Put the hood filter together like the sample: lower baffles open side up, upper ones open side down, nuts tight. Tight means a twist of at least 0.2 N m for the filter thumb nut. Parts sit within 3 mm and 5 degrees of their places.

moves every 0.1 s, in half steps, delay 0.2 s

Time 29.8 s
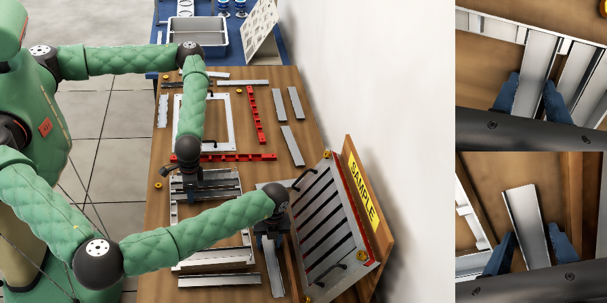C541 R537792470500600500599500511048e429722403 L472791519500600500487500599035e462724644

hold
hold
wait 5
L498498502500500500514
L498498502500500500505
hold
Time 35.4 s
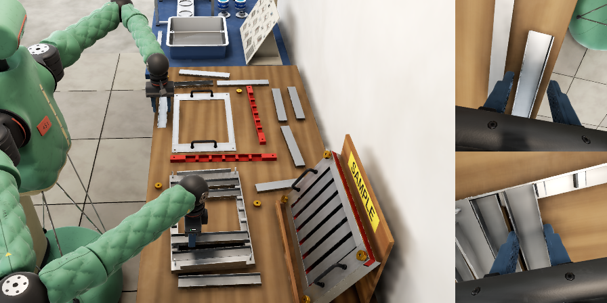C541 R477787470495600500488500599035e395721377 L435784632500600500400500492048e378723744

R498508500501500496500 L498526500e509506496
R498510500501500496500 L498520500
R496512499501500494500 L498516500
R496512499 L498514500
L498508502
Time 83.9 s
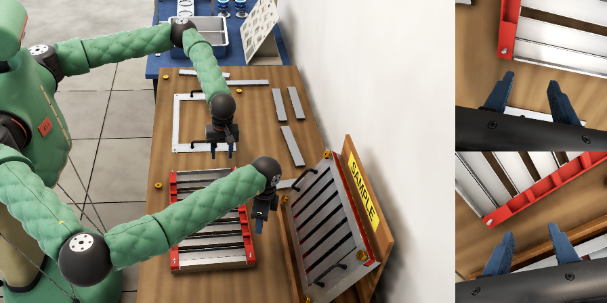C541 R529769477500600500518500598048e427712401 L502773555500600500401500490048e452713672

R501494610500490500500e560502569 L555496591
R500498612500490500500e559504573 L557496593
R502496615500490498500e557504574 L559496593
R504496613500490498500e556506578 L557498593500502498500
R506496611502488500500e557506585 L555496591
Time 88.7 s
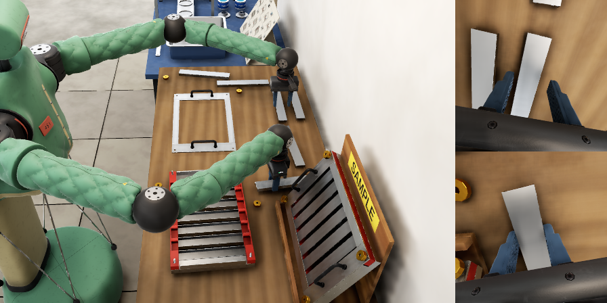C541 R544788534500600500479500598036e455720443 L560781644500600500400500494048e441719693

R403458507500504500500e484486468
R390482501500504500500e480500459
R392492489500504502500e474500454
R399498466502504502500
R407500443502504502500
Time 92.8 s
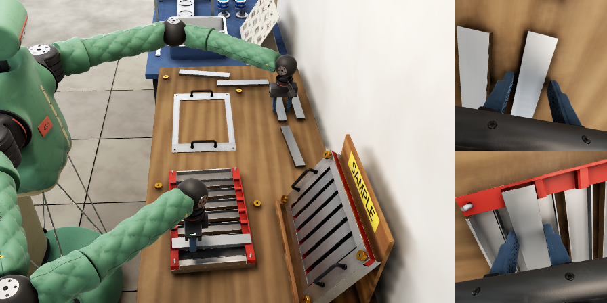C541 R479785464498600500488500599036e390720374 L560791645500600500400500494048e441725693

R498500502500500498500 L498500502
hold
L498498502500500500479
hold
hold
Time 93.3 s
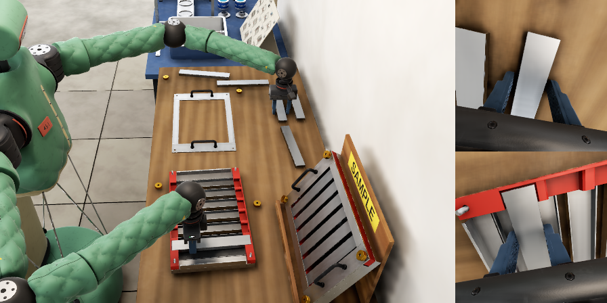C541 R478787464500600500488500599036e389721374 L560793645500600500400500494048e441725693

hold
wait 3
L497496504
L497496505
L497496505
hold
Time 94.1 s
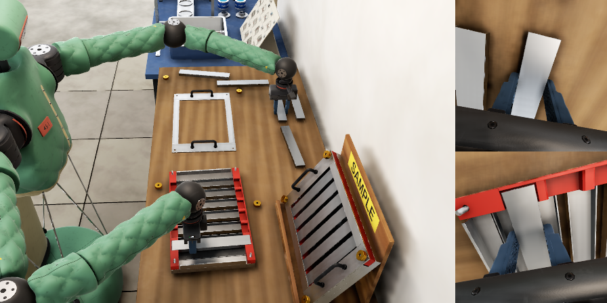C541 R478787464500600500488500599036e389721374 L560792645500600500400500494035e441725693

hold
R498496502500500500514
R498496502500500500505
hold
hold
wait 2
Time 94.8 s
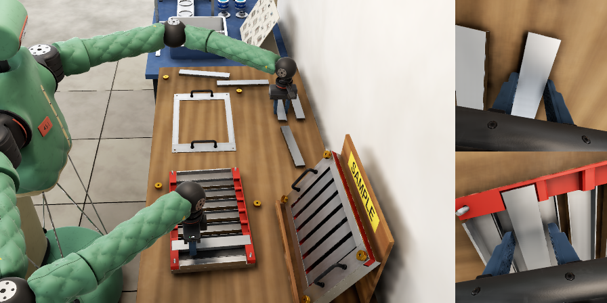C541 R478787464500600501488500599040e389721374 L559792646500600500400500494035e441725693

R498488502 L496488501
R498470502 L495470497500502500500
R504444503498494500507e518482510 L485452483500508500500
R511420506498482500500e527472516 L465442458500516500500
R522416513500466500500 L449442439500522500500
R533442517500450502500 L440454425500528500500
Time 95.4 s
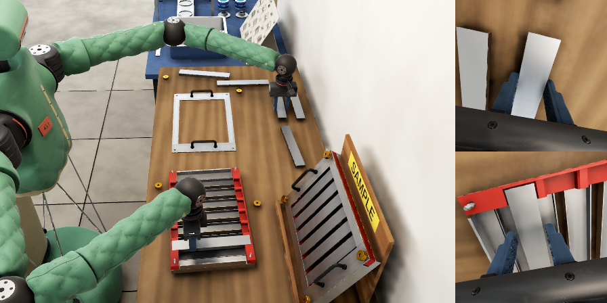C541 R479780464500600500485500599048e390717374 L558786643500600500400500497035e440721695

R543470519500438500500 L437466416500530502500
R543490519500438500500 L435478416500532502500e506490491
R538496516500444500500 L432480413500532502500
R526494513500460500500 L431482415500532500500
R513498509500476500500 L430490413500532502500
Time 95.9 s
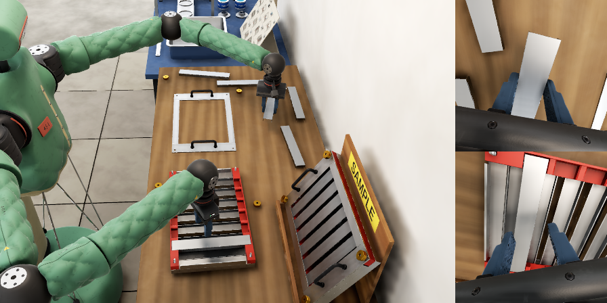C541 R488770468500600500444499583048e397714379 L544777624500600500402500521035e439718697

R503496505498490498500 L433488415500532502500
L434490413500532500500
L432492413498532500500
R500496502500500500500 L432494413498532502500e521498467
Re513504509 L433496415500532502500e523496464
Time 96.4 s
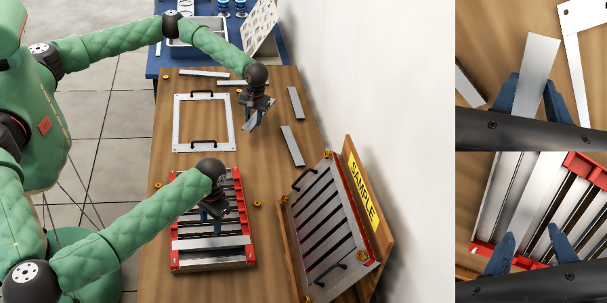C541 R492769469500600500428500570048e401714381 L526774601500600501412500548035e440716695

L434496413500532500500
L432496413500532500500
R495498503 L433498417500530500500
L433496415500530500500
L433498415500532500500
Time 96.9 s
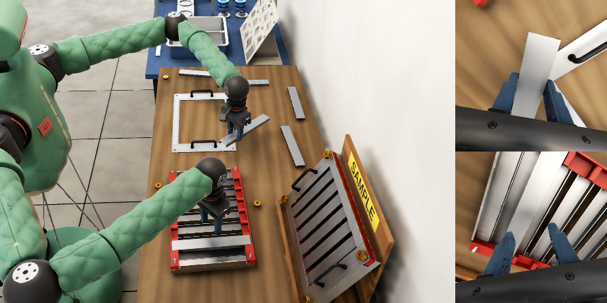C541 R492769469500600500428500570048e401714381 L508774577500600500431500572035e445715687

L432498411500534500500
L432498413498532502500
L430496413497532504500e529502436
L431498415499532504500
L431498415500532502500
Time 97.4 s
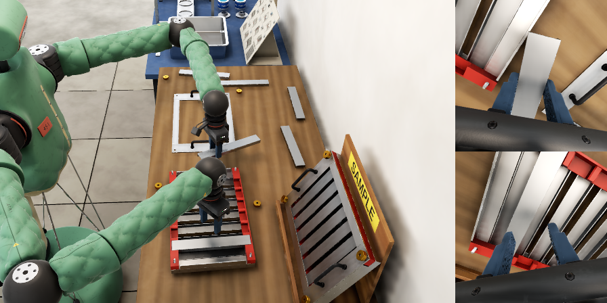C541 R492769469500600500428500570048e401714381 L489774552499600500457500590035e453715671

L435504418500530502500
L438510422497528504500
L449518439497524504500
L467524463498514502500
L485520485500506502500
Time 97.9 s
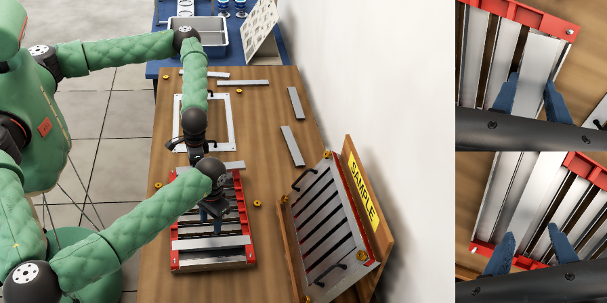C541 R492769469500600500428500570048e401714381 L474775532497600500481499598035e458716657

L493510496
hold
hold
hold
L502504498
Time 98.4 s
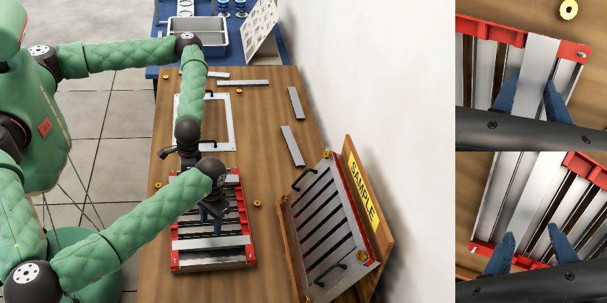C541 R492769469500600500428500570048e401714381 L470780526495600500488500599035e460719652

L507512497500498500500
L508512500
L508506502
L504502503498500498500
L500504502499500496500
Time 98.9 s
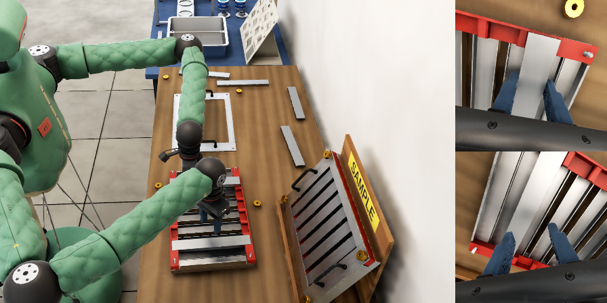C541 R492769469500600500428500570048e401714381 L471783525495600500487499599035e460721651

L500508502499500494500
L500510502
L497512504501500496500
L497512504501500496500
L497508504
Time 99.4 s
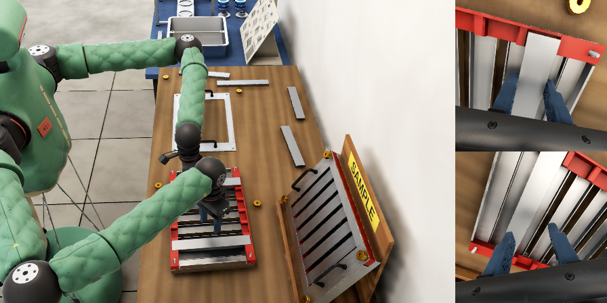C541 R492769469500600500428500570048e401714381 L471785525498600499487500599035e460722651

hold
hold
hold
L498498502500500500514
L498498502500500500505
hold
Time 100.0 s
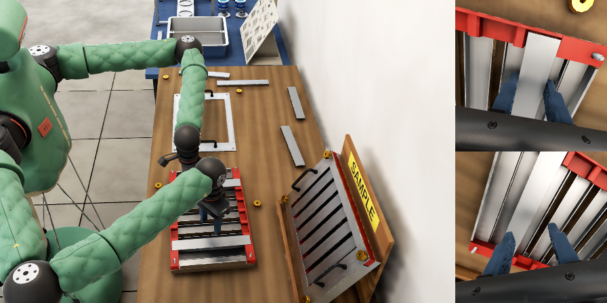C541 R492769469500600500428500570048e401714381 L471787526500600500487500599035e460722651

hold
hold
hold
L498486502
L500466502
R504496511500498500500 L514458521500494498500
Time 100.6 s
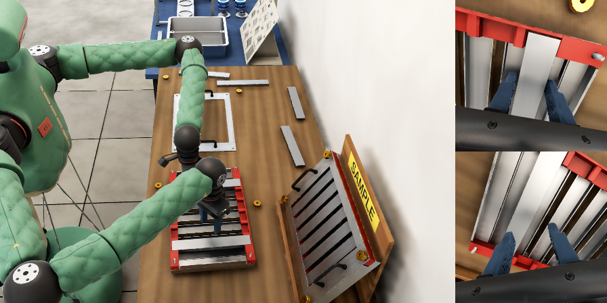C541 R492769469500600500428500570048e401714381 L471787526499600500487500599040e460722651

R515496525500494500500 L539470551500482498500
R531496547500488500500 L560484577500472500507e482492558
R547496569500484500500e575496554 L568494587500470502500
R557496583500480500500e587492566 L572496590500470500500
R560496585500478498500e586494570 L570496587500468500500
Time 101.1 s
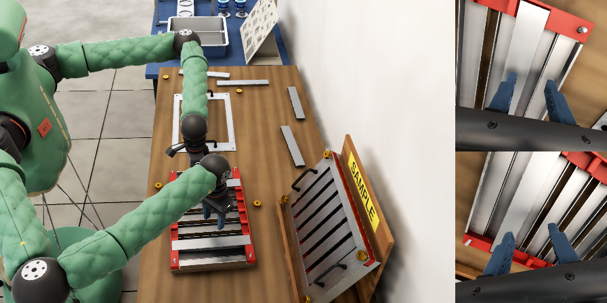C541 R497770476500600500424500565048e411714387 L481781537500600500473500596044e456718663

R560500585500478498500e588504579 L568498589500468498500
R560496587500478498500e586506582 L568496587500468498500
R560496589500478500500e584504588 L570496589500470500500
R561496585500478500500e578506589 L568498587500470500500
R564496590500476498500e574504592 L572496590500468498500
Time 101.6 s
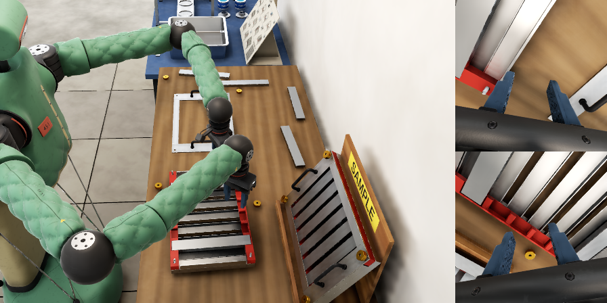C541 R512769496499600500414499551048e427712402 L498780558500600500449500586047e451717675

R562496588500478498500e571506596 L570496587500470498500
R562494588500478498500e570508601 L570494589500470500500
R560494587500478498500e563508602 L567496585500470500500
R558498587500478498500e562514608 L568500587500468498500
R560498587500478498500e559512614 L568496587500468498500
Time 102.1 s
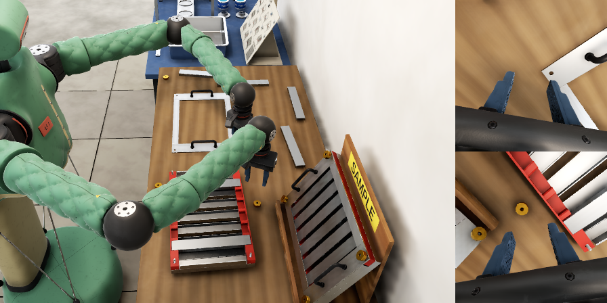C541 R531769522499600500405499530048e448711429 L519780583499600500426500567047e445717687

R561498585500478498500e554514617 L569494585500470498500
R559502585498478498500e549516622 L567498585500470500500
R561504585500478498500e543518625 L571496585501470496500
R560504585500478498500e537518630 L573496586502470490500
R561508583500478498500e535522640 L573496586501468486500
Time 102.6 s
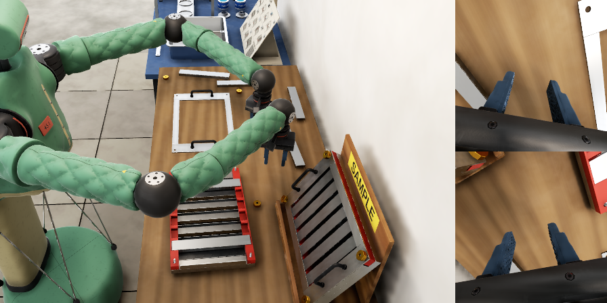C541 R546770543499600500401499512048e458712451 L536781604499600499411500545047e443718691

R559510583500478498500 L571494583501468486500
R558518579500478498500 L571494583500470488500
R553528572500480498500 L569496583500470492500
R540536553500486498500 L568496581499470496500
R524534531500492498500 L566496576498472498500
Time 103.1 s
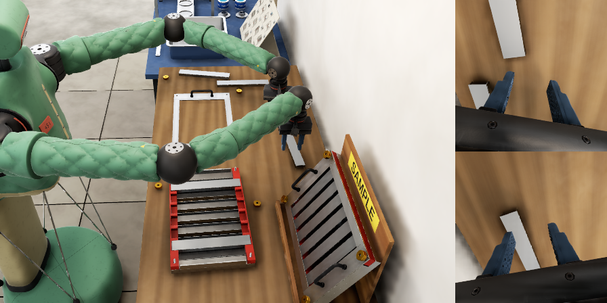C541 R564774568499600500401499489048e466717490 L558780630509600500402509515047e442719692

R510526512500496498500 L556496566498476500500
R500510500 L539498549498482500500
L523498529500488498500
hold
L500496500
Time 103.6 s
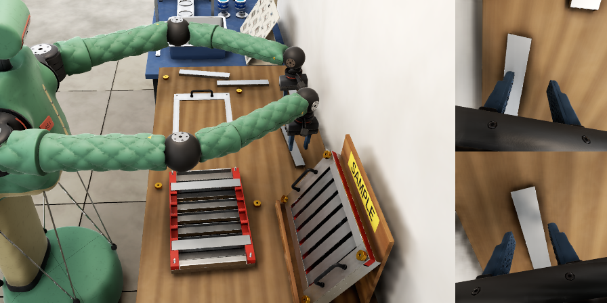C541 R569781574499600500401499483048e466721498 L573781648509600500401509494047e445720687

hold
R498498498
hold
hold
L497494493
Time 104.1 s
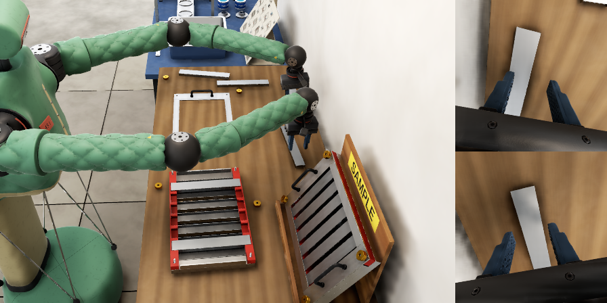C541 R569781575499600500401499483048e466721498 L573781649510600501401510493047e445720686

hold
hold
hold
R495506505
R494518509
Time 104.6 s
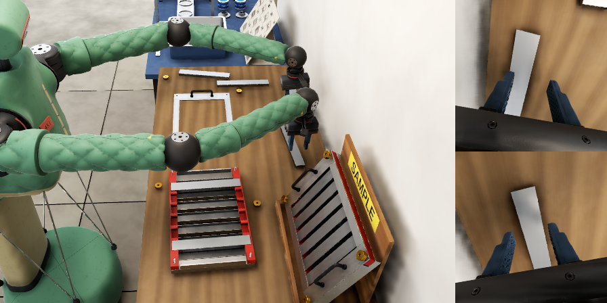C541 R569781575499600500401500483048e466721498 L574781648510600501401510493047e446720686

R495534507e498528549 Le518514473
R496542501
R496538499
R495528497
R495512497
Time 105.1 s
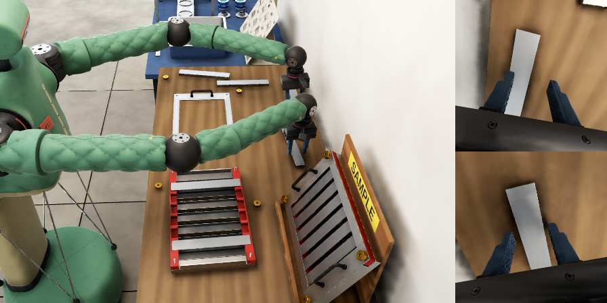C541 R569790576499600500401499483048e466725500 L574781648510600501401510493047e446720686

hold
hold
R498496498500500498480
hold
R496496497500500500500
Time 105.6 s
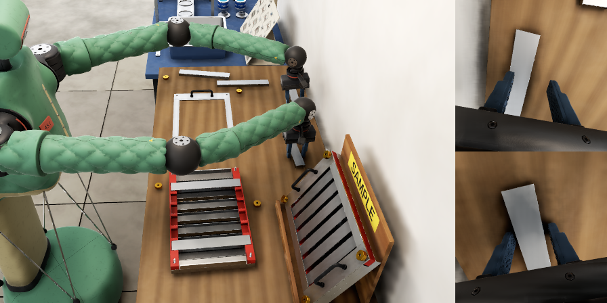C541 R569792576500600500401500483048e466726500 L573781648510600501401510493047e446720686

hold
R495486497
R493468493500502500500
R480450480500508500500
R459442459500518500500 L496494497
R443448438500528500500e496480418
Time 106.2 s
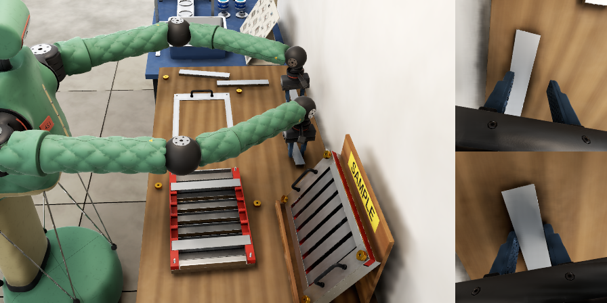C541 R569790576500600500401500484036e466725499 L574781648510600501401510493047e446720686

R432460423502534500500e493484401
R426472420502536502500e484490397
R424484422502536502500e481500402
R424490420500536502500e476502405
R424492420502536502500
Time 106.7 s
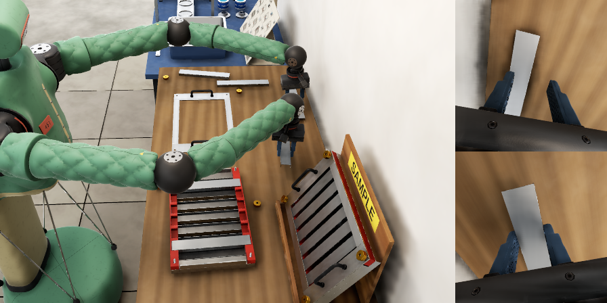C541 R554779561501600500400501509036e463716470 L573780648510599501401510493047e446720686

R421496417502538502500
R422496419502538502500
R422496419500538502500e463506417
R423498417500538502500e459500418
R424498420502536502500
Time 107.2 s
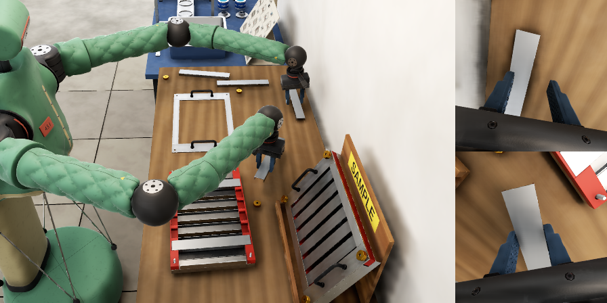C541 R535777540501600500409501541036e454715441 L573781648510600501401510493047e446720686

R422500419502536502500
R424498420500536502500
R423498417500538500500e444504424
R423498417500538500500e443506428
R423498417500538502500e437508426
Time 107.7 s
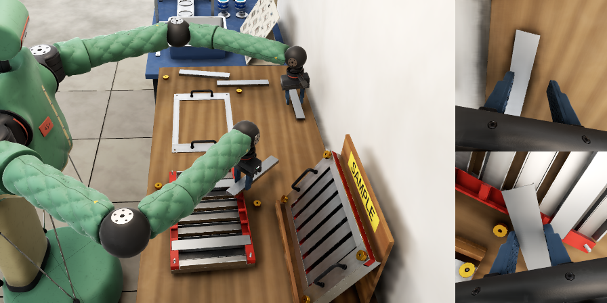C541 R515777519500600500427500569036e440714416 L574781648510600501401510493047e446720686

R424496420502536502500e438506435
R422500421499536504500
R424496422499536504500
R424498422499536504500
R424498422499536504500
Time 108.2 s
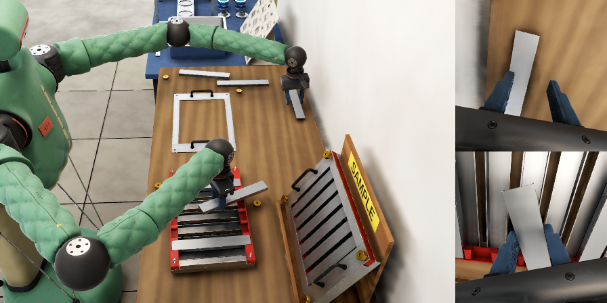C541 R495778497500600500455500589036e420714395 L573781648510600501401510493047e446721686

R429498427499534504500e430506451
R446504444499526504500
R462510464497518504500
R477510481497510504500
R491502494
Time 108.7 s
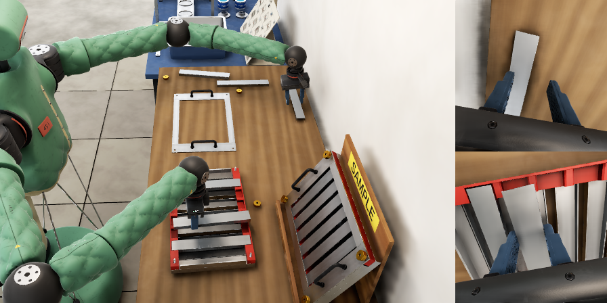C541 R477778478497600500483499599036e399716380 L573780647510599501401510493047e446720686

hold
R498496502500500498500
hold
hold
R505504503 L507498505
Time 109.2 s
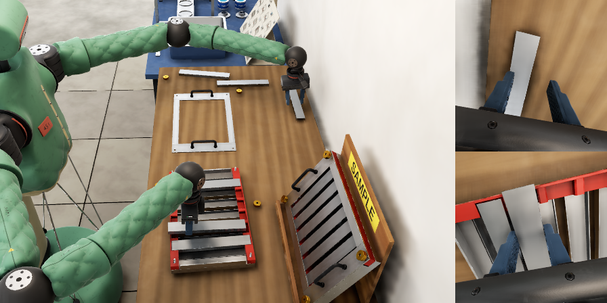C541 R475780475495600499488500599036e396717378 L574781647510600501401510493047e446720685

R511512504 L517502507
R511510504 L519508508
R509504504 L515514507
R504504503500500498500 L509522508
R498506502 L503530505
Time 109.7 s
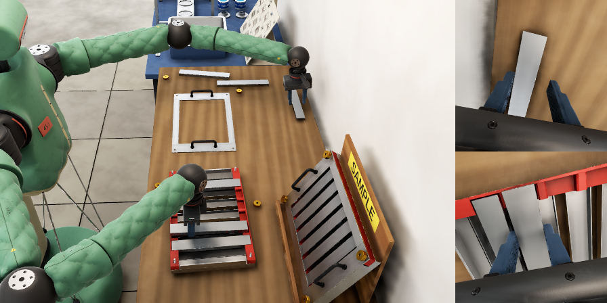C541 R477782476495600500488500599036e398718379 L577782648510600501401510493047e448721682

R496508501501500496500 L500530502
R498510502501500494500 L500526502
R498512502499500494500 L500520502
R498510502499500496500 L498516502
R498506502 L498510502
